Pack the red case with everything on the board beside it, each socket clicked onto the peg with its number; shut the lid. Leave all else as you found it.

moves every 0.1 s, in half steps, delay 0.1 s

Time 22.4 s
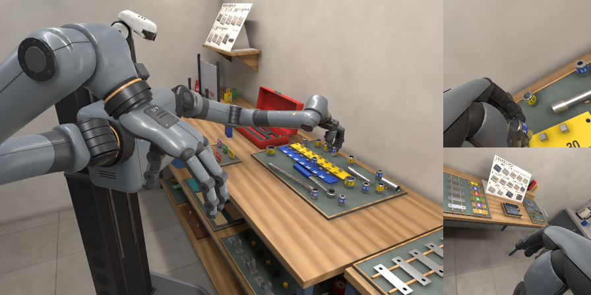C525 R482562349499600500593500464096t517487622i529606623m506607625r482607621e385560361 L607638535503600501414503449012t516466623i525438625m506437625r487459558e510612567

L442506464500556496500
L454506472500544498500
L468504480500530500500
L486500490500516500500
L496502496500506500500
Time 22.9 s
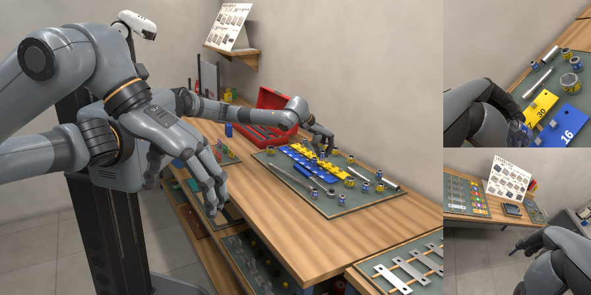C525 R482562349500600500593500464096t517487622i529606623m506607625r482607621e385560361 L595639528505600500401505486012t516466623i525438625m506437625r487458557e497611579

hold
hold
hold
L500512500498502502500
L502524500498504502500
L502530502
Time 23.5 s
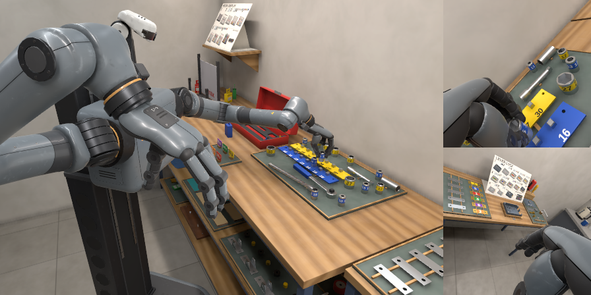C525 R482563349500600500593500464096t517487622i529606623m506607625r482607621e385560361 L595640527505600499401504488012t516466623i525438625m506437625r487458557e497612579

L502528500
L500524500500500502500
L500522500
L500518500
L500518500
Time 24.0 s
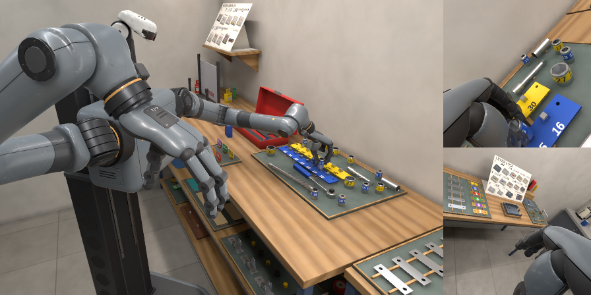C525 R482563349500600500593500464096t517487622i529606623m506607625r482607621e385560361 L595647527503600499401503489012t516466623i525438625m506437625r487458557e496614578

L500518500
L500518500
L500516500
hold
hold
hold
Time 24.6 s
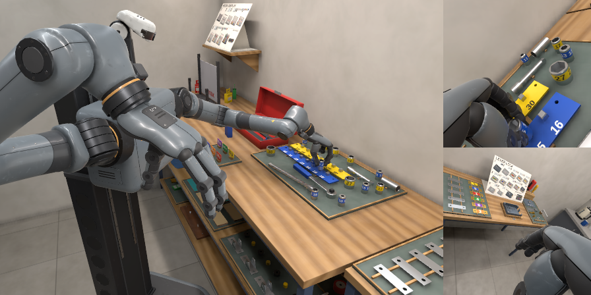C525 R482563349500600500593500464096t517487622i529606623m506607625r482607621e385560361 L595649527504600499401504489012t516466623i525438625m506437625r487458557e495615578

L500520502
L500526502498500500500
L498524502
L500528502
L500530500t509454471m500528483r500499500
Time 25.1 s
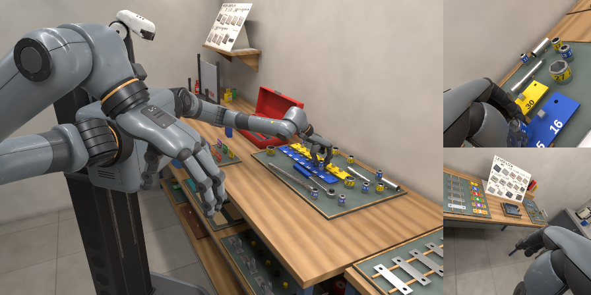C525 R481562349500600500593500464096t517487622i529606623m506607625r482607621e385560361 L595649527506600498401505489012t516466623i525438625m506437625r487458557e494615578

L500530500t509453469i498527487m500527485
L500532502
L500534502
hold
L500534502
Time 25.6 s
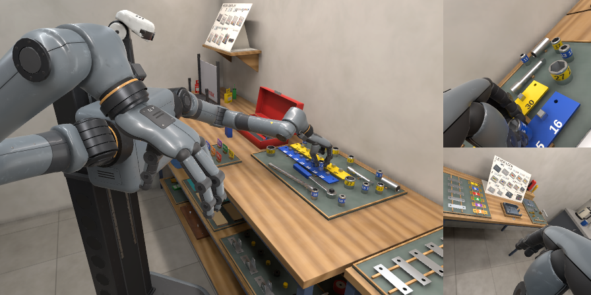C525 R481562349500600500593500464096t517487622i529606623m506607625r482607621e385560361 L595650527506600498401506489012t516466622i525438624m506437625r486457557e494616578

L500536502
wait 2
L500538502
L500542502500500506500
L500546502
L502544502
L500544502500500506500
L500548502
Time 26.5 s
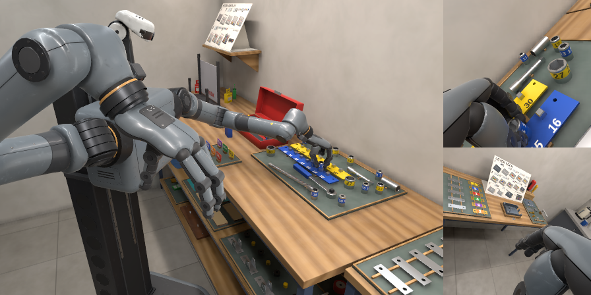C525 R481562349500600500593500464096t517487622i529606623m506607625r482607621e385560361 L595651527506600498401506489012t516466622i525438624m506437625r486457557e494616578

L500550502
hold
L500552502
hold
L500554502
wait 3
L500532502
L500512502t506462481i498521492m500521490
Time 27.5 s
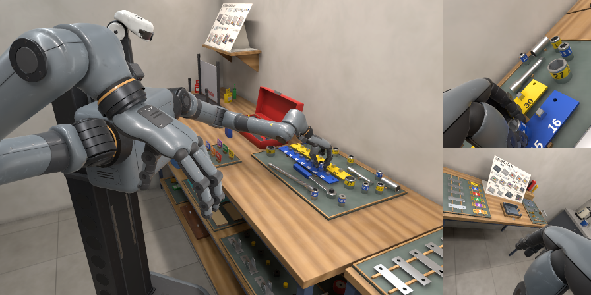C525 R480562349500600500593500464096t517487622i529606623m506607625r482607621e385560361 L595651527507600499401507489012t516466622i525438624m506437624r486457557e494617578

L502508502t502486496i499508498m500508497
Lt500501500i500499500m500500499
Lm500499500
Lt500501499i500498500m500498500
Lt500501499i500498500m500498500
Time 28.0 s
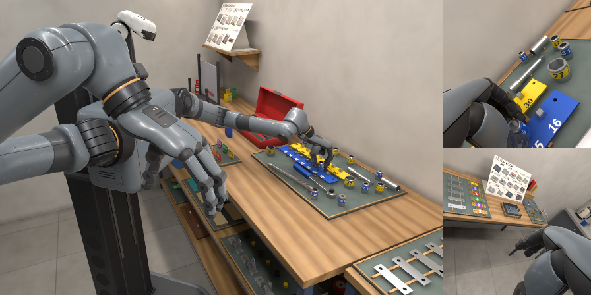C525 R482562349500600500593500464096t517487622i529606623m506607625r482607621e385560361 L595651527504600498401504489016t516469623i525436625m506436624r486457557e495616578

Lt500506500i501495500m500495500r500501501
Lt501509501i501493500m500493500r500501505
Lt501507501i500495500m500496500r500503507
Lt501503501i500499500m500499500r500502507
Lr500501505
